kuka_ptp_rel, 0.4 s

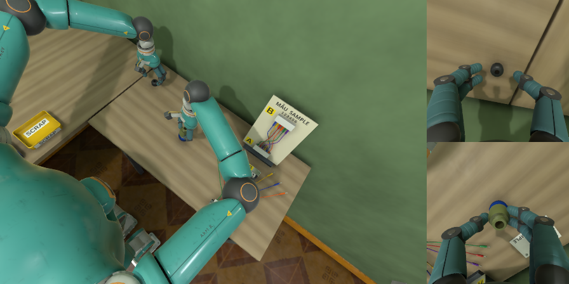R joints 99 33 -62 84 -92 95 -164, 496 12 73, -11 9 -99, 58 81 1, 29, tips 0 -23 145, 12 23 146, -12 24 146. L joints 116 64 -108 76 -69 68 136, 595 295 50, 0 0 -100, -27 96 0, 54, tips 0 36 146, 12 -35 147, -12 -35 147. Torso joints 416. Camera 235 -237 794, 38 18 -91, 65 -75 12

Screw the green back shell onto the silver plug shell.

R: PTP_REL {A1 0.97, A2 -0.26, A3 -1.89, A4 3.13, A5 -3.23, A6 0.11, A7 3.52}
R: GRIP(14.4)
L: GRIP(53.9)
